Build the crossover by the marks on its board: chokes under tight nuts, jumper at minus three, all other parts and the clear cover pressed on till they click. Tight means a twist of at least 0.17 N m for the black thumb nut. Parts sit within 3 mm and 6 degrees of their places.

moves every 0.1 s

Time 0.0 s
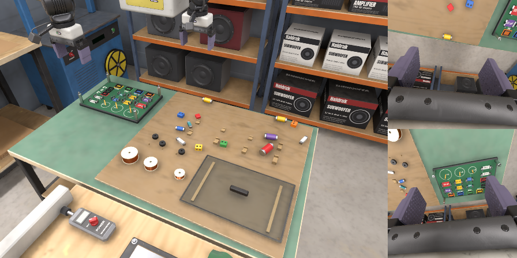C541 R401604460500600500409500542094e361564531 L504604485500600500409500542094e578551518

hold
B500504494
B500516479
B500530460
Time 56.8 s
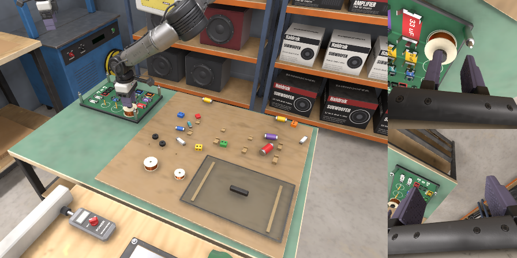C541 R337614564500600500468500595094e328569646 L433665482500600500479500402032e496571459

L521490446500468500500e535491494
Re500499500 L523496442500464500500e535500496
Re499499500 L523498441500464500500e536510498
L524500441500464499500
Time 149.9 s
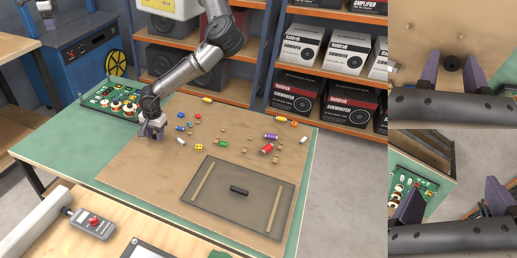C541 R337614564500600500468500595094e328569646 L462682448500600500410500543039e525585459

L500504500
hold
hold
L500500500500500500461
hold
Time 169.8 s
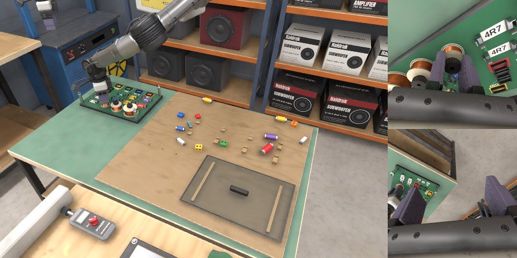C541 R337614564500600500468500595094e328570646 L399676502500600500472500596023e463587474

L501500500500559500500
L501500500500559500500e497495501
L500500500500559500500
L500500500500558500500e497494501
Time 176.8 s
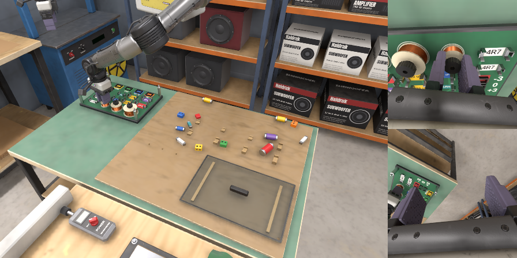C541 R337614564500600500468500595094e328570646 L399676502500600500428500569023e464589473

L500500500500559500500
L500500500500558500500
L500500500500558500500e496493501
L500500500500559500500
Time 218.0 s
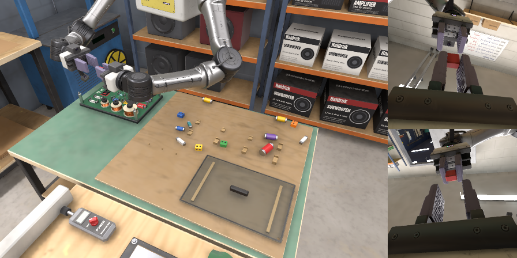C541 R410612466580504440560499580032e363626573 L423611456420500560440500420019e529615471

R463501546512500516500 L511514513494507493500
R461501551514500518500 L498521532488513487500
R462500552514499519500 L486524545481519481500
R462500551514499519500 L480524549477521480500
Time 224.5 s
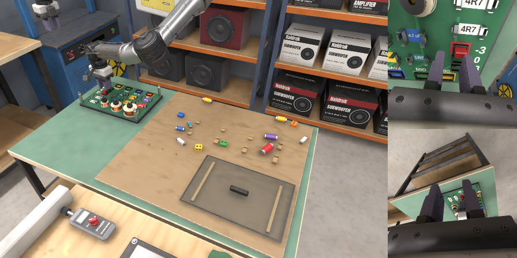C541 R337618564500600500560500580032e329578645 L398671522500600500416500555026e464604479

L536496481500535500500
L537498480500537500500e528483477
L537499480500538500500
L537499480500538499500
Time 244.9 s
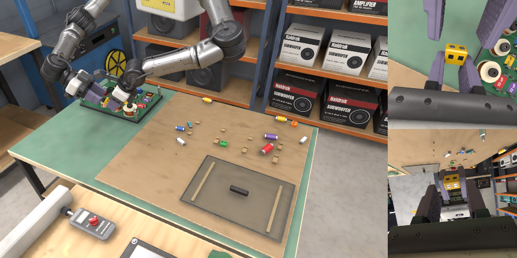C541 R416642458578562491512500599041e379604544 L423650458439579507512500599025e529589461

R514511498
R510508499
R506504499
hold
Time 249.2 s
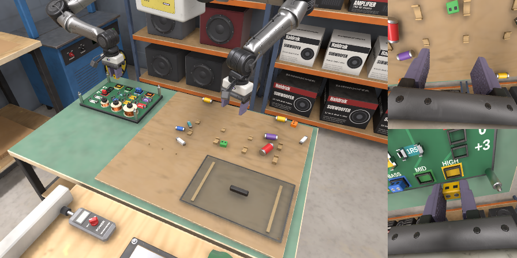C541 R406667541500600500410500544025e340607587 L540648449496600496422499563066e593567502

R500514501499494500500 L565509495506482495500
R500506500500498500500 L564514495503482497500
L561523496501482498500
L555531496500482499500
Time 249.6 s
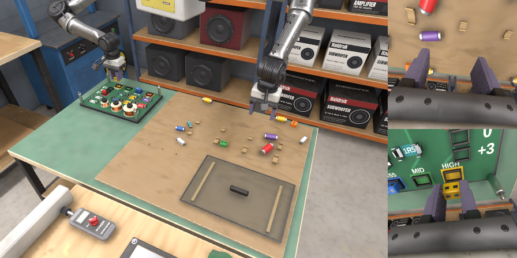C541 R406670541500600500409500541025e341608587 L566656447500600500409500541066e597565508

L541539496500484500500
L527542497500486500500
L514537498499489500500
L505528499499492500500
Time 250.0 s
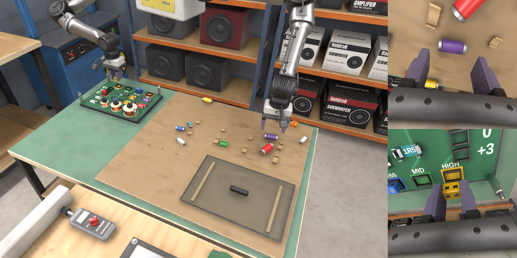C541 R406670541500600500409500541025e341608587 L576671446499600500403499523066e594567503

L501515500
hold
L500500500
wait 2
R499503501 L500493500
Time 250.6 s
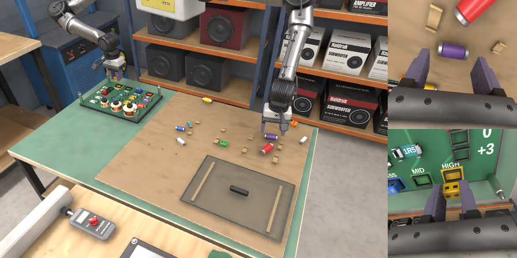C541 R406670541500600500409500541025e341608587 L576674446499600500402500521066e592569501

R499507501 L500486500
R500512501 L501488500500503500500e506499507
R501513500 L501497500501507499500e502502503
R500512500 L500507499501509499500
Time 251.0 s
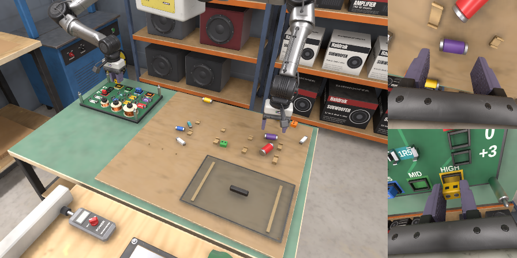C541 R406674541500600500409500542025e342610588 L576670446500600500403500526066e594568503

R499509500 L499513500500507500500
R500508500 L500511500500504500500
R500507500
hold
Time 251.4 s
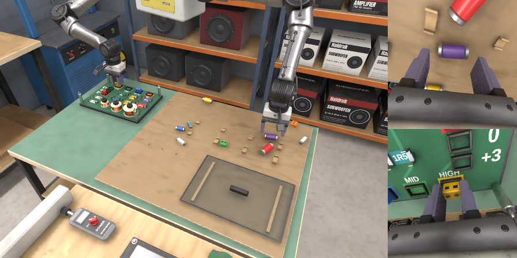C541 R406677541500600500409500541025e342612588 L576674446500600500405500532066e592569501

R500501500
hold
R500500500
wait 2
R500504500 L499502500500497500500
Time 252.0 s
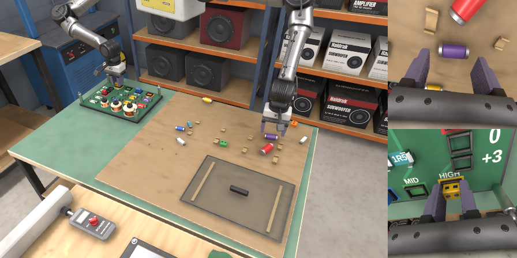C541 R406678541500600500409500541025e342612588 L576674446500600500405500532066e593569501

R500507500 L499505499500494500500
R500510500 L499509499500493500500
R499512500 L499511499499494500500
R499513500 L499510499
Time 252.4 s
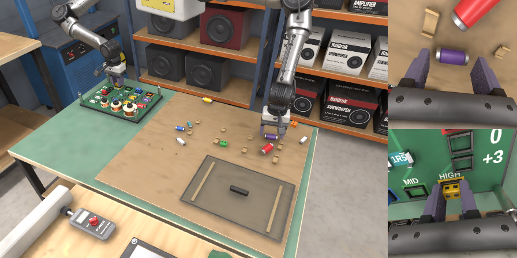C541 R406678541500600499409500541025e343612588 L575678446500600500403500523066e591570499

L501507499
R499509500
R499504500 L501501499
R499501500
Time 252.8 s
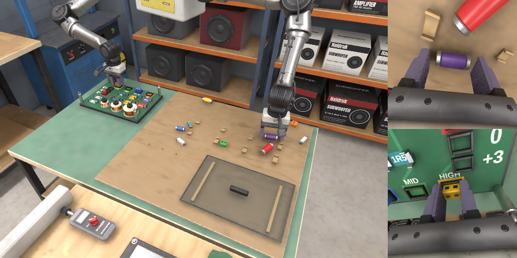C541 R406678541500600500409500541025e343612588 L576679446500600500403500523066e590571498

R499499500 L500499500500500501460
R500498500 L500499500500500501460
L500500500500500500460
hold
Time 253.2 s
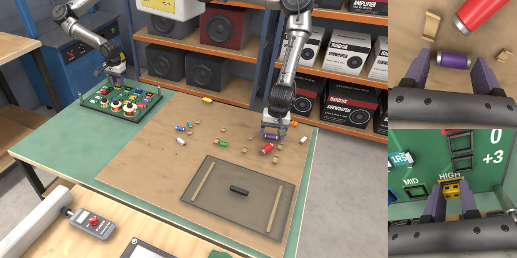C541 R406678541500600499409500541025e342612588 L576679446500600500403500523061e590571498

hold
L499500500500500500460
L499500500500500500490
L499500500500500500490
L500500500500500500490
hold
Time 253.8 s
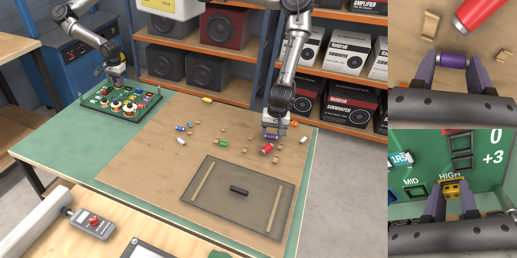C541 R406678541500600499409500541025e343612588 L576679446500600500403500523049e590571498

hold
hold
hold
R499498500500500500510
R499498500500500500507
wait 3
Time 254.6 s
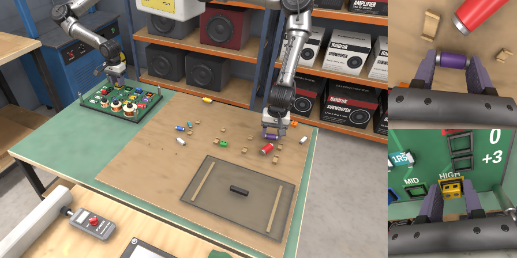C541 R406678541500600499409500541033e342612589 L576679446500600500403500523049e590571498

hold
hold
hold
R500491500 L500490500
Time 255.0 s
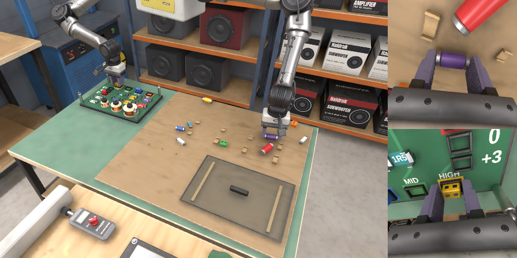C541 R406678541500600499409500541032e342612589 L576679446500600500403500523049e590571498

R500480500 L497480501
R496468500 L485474504
R489461503501502500500 L468475508501501500500
R476456506501506500500 L451480513501502500500
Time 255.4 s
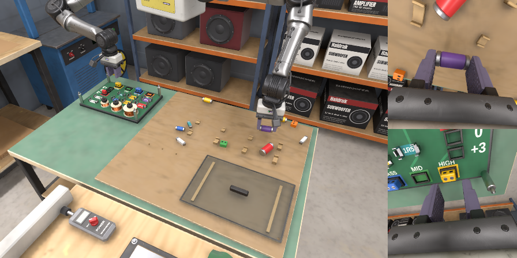C541 R403664541500600500410500543032e339606589 L567668448500600500403500524049e593568502

R465457510500511500500 L441488518500503500500
R456462514500513500500 L437495521
R452467518500513500500 L437498522500502501500
R450473521500514500500 L437499523501503501500
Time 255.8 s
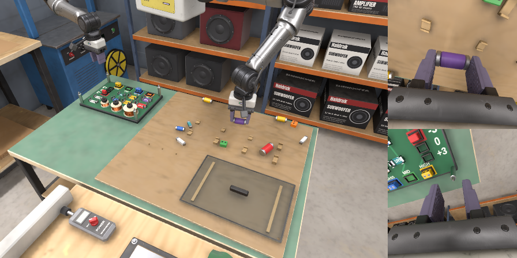C541 R385648547500600499419501558032e330593604 L542666456500600499404500527049e591569499

R450477524500514500500 L438500524501503500500
R450480528501514500500 L438500526500503500500
R451480531501513500500 L438500527
R453481535500514500500 L439500529500502501500e470515469
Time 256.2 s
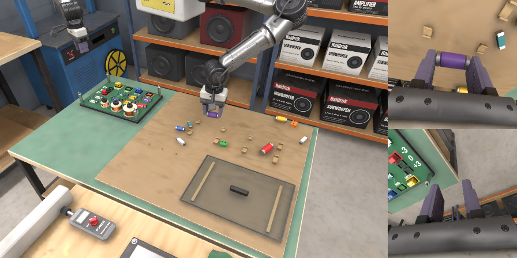C541 R365640559500600500432500573032e327584628 L516666466500600499405500531049e583574489

R456481536500513501500 L440500529501503500500
R461482535500512501500 L441500530500503500500
R467485531500511500500 L442501533501503500500
R476489526500508500500 L443500534e450519470
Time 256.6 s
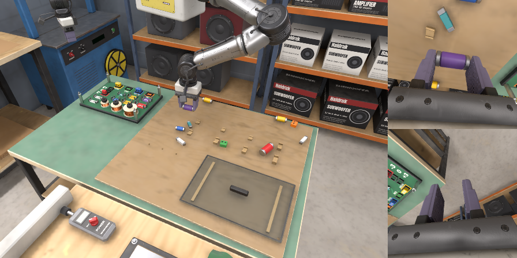C541 R351634571500600500444500583032e330577650 L495666477500600500406500534049e567581475

R483492519500506500500 L443500534500503500500e444519471
R491495510 L444500535500503500500e440521475
L444500537500503500500e437523480
L445500539500502500500e434523485
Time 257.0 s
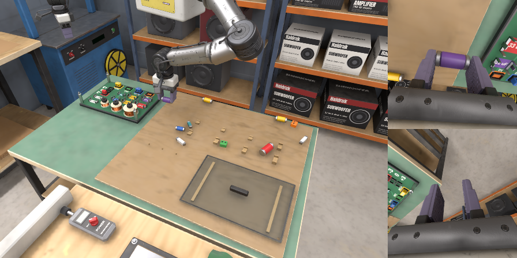C541 R346631576500600499448500586032e332574656 L469666493501600500408501538049e543590464

L447499539500502501500e433522491
L452500537500502501500e439520496
L459500533500502500500e445516500
L469500526500502500500
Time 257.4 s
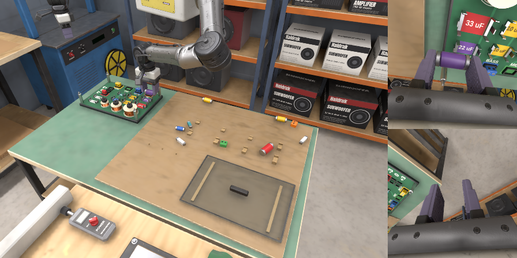C541 R346631576500600500448500586032e332574656 L450666508500600500409500541049e517598462

L477500518
L488500510
hold
hold
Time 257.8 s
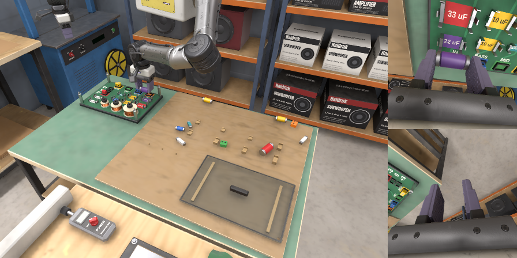C541 R346631576500600500448500586032e332574656 L445666511500600499409500541049e508601463

hold
hold
hold
L501502499502501503500
L501505499503501506500
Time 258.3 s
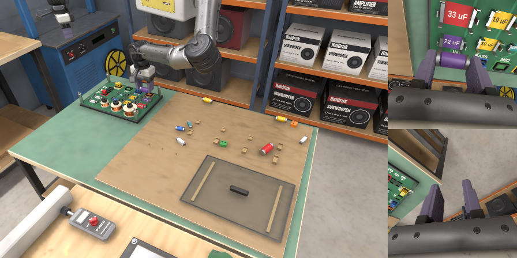C541 R346631576500600500448500586032e332574656 L445666511498600500409498542049e509601463

L502510499503501506500
L501512500503500504500
L499511500502500503500
L499508500
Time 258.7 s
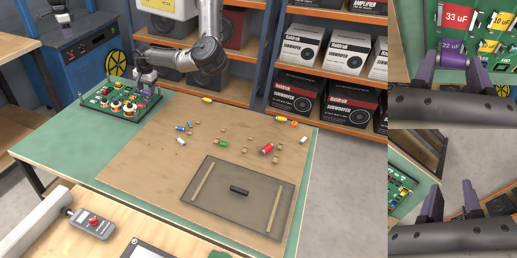C541 R346631576500600500448500586032e332574656 L446670511492600504410491542049e514603464

L500507499
L500505499
L500503500
L501501500499500499500
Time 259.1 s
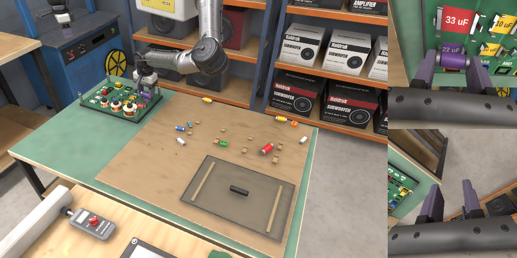C541 R346631576500600500448500586032e332574656 L445673511491600504410490542049e514605464

L500502500498500495500
L499502500496500492500
L499503500497500493500
hold
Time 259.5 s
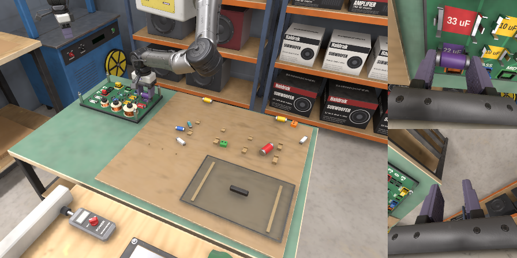C541 R346631576500600500448500586032e332574656 L445674511499600501409499542049e509605464

L500501500
hold
hold
L500505500
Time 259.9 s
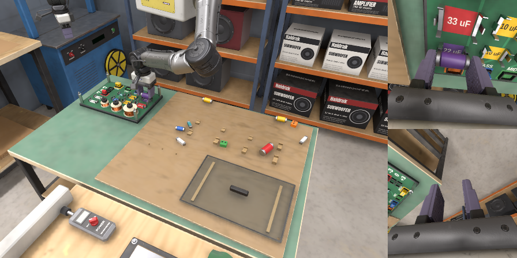C541 R346631576500600500448500586032e332574656 L445674511500600501409500542049e509605465

L500509500e497502501
L500512500
L500513500
hold
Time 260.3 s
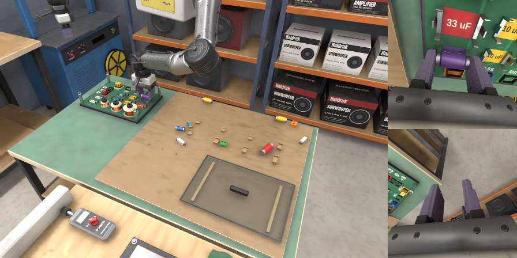C541 R346631576500600500448500586032e332574656 L445676511500600501409500542049e508606465

hold
L501506500
L500503500
L500501500
L500499500
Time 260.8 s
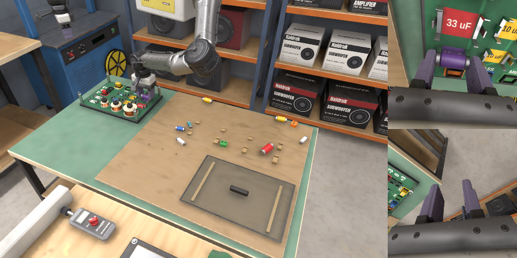C541 R346631576500600500448500586032e332575656 L445676511500600501409500542049e508606465

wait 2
L500501500
L500502500
hold
L500500500500500500510
L500500500500500500507
hold
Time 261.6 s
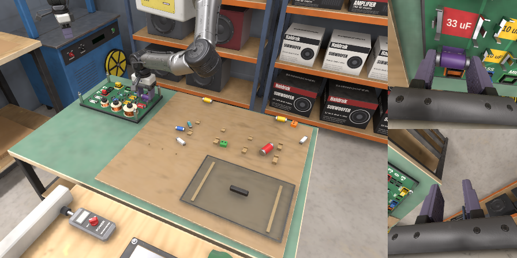C541 R346631576500600500448500586032e332575656 L445676511500600501409500542049e508606465

hold
hold
hold
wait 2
L501490499
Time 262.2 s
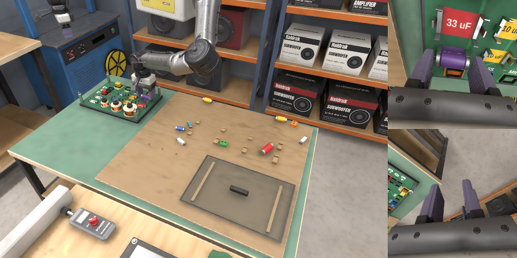C541 R346631576500600500448500586032e332575656 L445676511500600501409500542056e508606465

L504481497500499500508
L517481487500496500500
L533488476500493500500e542482494
L547494467500490500500e560479497
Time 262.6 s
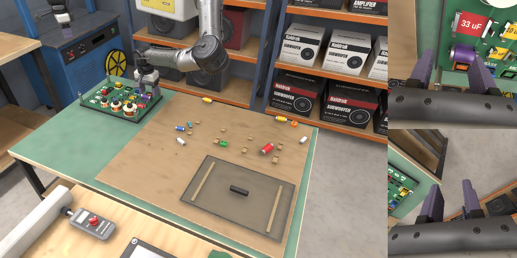C541 R346631576500600500448500586032e332574656 L452669506500600501407500538061e518601463

L554496463500487500500e567478503
L557499463500486500500e572478509
L558500464500487500500e569476514
L558500464500487499500
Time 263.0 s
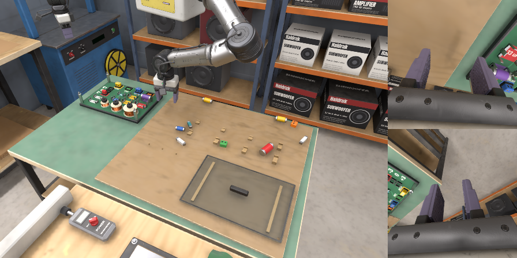C541 R346631576500600499448500586032e332574656 L475669492500600500402499520064e546591466

L558500465500486499500
L559500466500486500500
L560500468500486500500
L561500469499487500500
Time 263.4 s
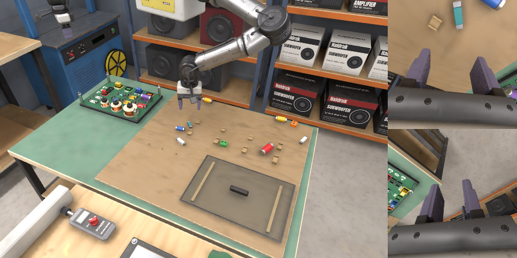C541 R346631576500600499448500586032e332574656 L499668478500600501400500500064e570582478

L560500470499487500500
L561500471500486500500
L562500472500486500500
L563500472500486499500
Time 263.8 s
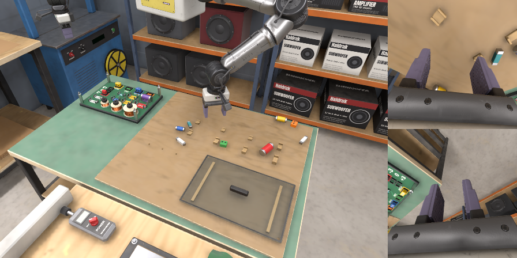C541 R346631576500600499448500586032e332574656 L524668466499600500402499481064e585573491

L563500474500487499500
L563500476500486500500e518488523
L563500477500486500500e516491521
L564500478500486500500e512493518
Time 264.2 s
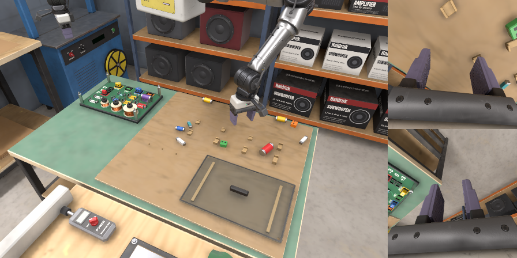C541 R346632576500600500448500586032e332575656 L550669456499600501408500462064e592568501

L565499478499487500500e509494514
L565500480499487499500
L565501482500487499500
L566503483500486499500
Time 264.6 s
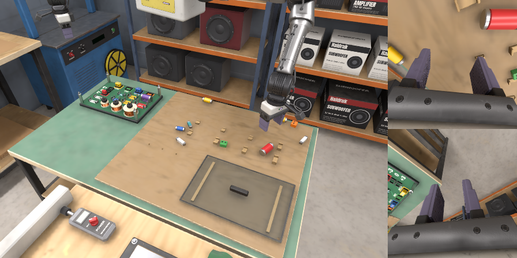C541 R346631576500600500448500586032e332574656 L574668449500600500415500447064e595566505

L565504484500486500500
L559508486500488500500
L549513489500490500500
L533517492499492499500
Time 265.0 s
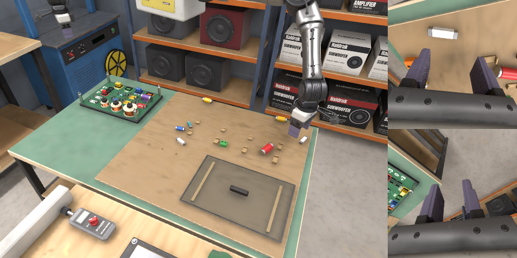C541 R346631576500600500448500586032e332574656 L599671443499600501426500433064e592569501

L519518495499494499500
L508512498
hold
L501501500
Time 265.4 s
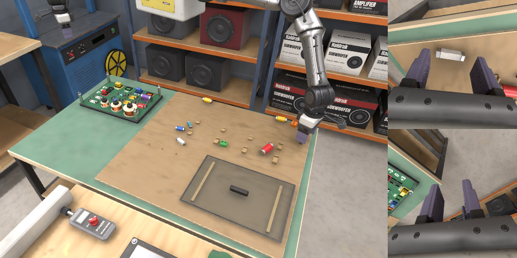C541 R346631576500600500448500586032e332574656 L607676442500600500431500427064e589572497

hold
hold
hold
L499505502
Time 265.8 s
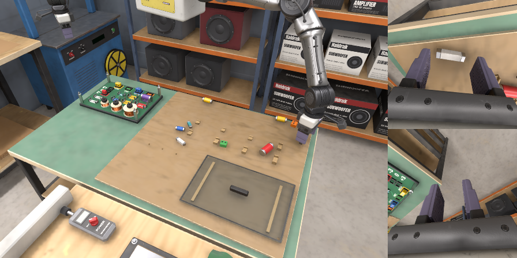C541 R346631576500600500448500586032e332574656 L607677442500600500431500428064e589572496

L499509503501501500500
L500510503
L500508501500501500500
L501505500
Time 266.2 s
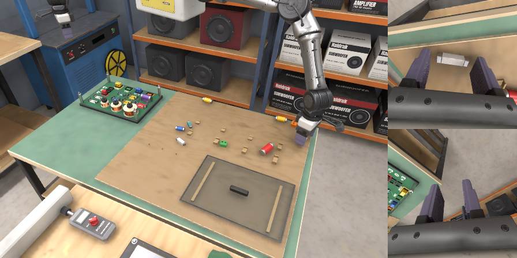C541 R346631576500600500448500586032e332574656 L607680443500600501430500428064e588574494

hold
hold
L500500500500500500460
L500500500500500500460
L500500500500500500460
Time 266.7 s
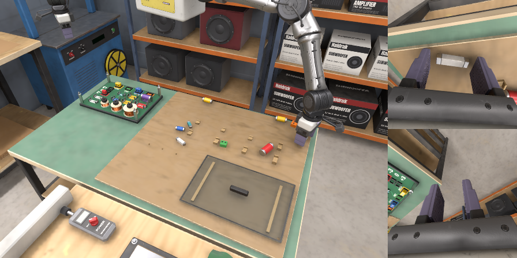C541 R346631576500600500448500586032e332574656 L607681443500600500430500428060e587574494

hold
L499500500500500500460
L499500500500500500460
L500500500500500500490
L500500500500500500490
L500500500500500500490
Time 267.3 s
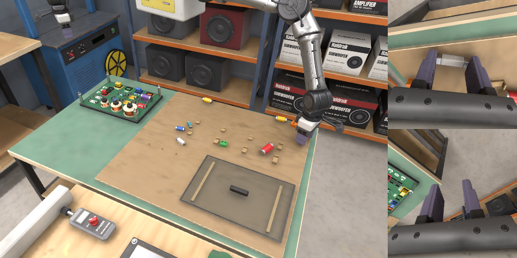C541 R346631576500600500448500586032e332574656 L607681443500600500430500428047e587574494

hold
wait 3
L497491501
L491482504
L479477508500502500500
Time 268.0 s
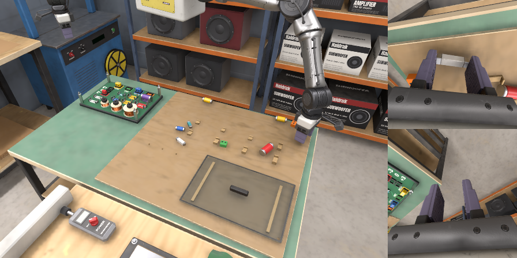C541 R346631576500600500448500586032e332574656 L606679443500600500430500429047e590572497

L465478513500506500500
L450483517500509500500
L442489520500510501500
L437495522501510501500
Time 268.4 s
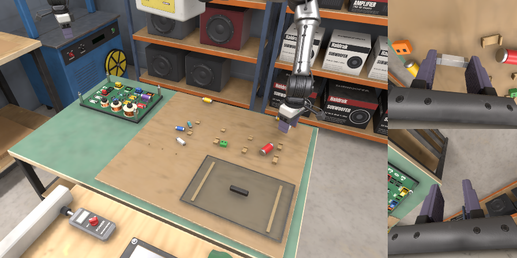C541 R346631576500600500448500586032e332574656 L587670449500600500423500436047e595565505

L437498523501510500500
L436500523501510500500
L436501522500510501500
L436501522500510501500
